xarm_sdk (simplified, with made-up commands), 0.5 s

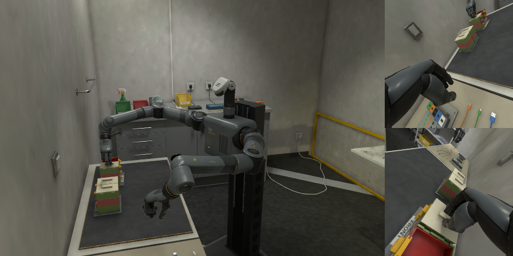R 618 -409 978, 2 -1 -100, 42 91 0, 12, tips 16 32 124, 25 60 125, 6 61 125, -14 43 56. L 703 303 1029, 3 -11 -99, -50 86 -11, 18, tips 17 -29 123, 25 -64 125, 6 -64 125, -13 -40 67. Base. Camera 1179 1187 1681, -57 -77 -29, -80 59 -1
right.set_servo_cartesian([618.3, -408.9, 978.5, 180.0, 1.5, 155.1])
right.set_gripper_position(107)
right.move_thumb(16.4, 31.9, 123.6)
right.move_index(24.7, 60.3, 124.6)
right.move_middle(5.6, 60.5, 124.7)
right.move_ring(-13.6, 43.0, 56.3)
left.set_servo_cartesian([703.3, 303.2, 1029.5, -173.8, -1.9, -149.7])
left.set_gripper_position(163)
left.move_thumb(17.3, -29.3, 123.3)
left.move_index(25.1, -64.1, 124.9)
left.move_middle(5.6, -64.3, 124.8)
left.move_ring(-13.1, -40.5, 66.5)
base.move(0.0, 0.0, 0.0)

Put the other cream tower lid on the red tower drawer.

right.set_servo_cartesian([618.5, -409.1, 991.9, 180.0, 1.6, 155.1])
right.set_gripper_position(256)
right.move_thumb(16.4, 23.6, 123.6)
right.move_index(25.8, 69.1, 124.6)
right.move_middle(5.6, 69.4, 124.7)
right.move_ring(-13.5, 39.7, 64.1)
left.set_servo_cartesian([703.4, 303.2, 1029.5, -173.8, -1.9, -149.7])
left.set_gripper_position(165)
left.move_thumb(17.2, -29.4, 123.3)
left.move_index(25.2, -64.1, 124.9)
left.move_middle(5.6, -64.5, 124.4)
left.move_ring(-13.3, -40.5, 66.7)
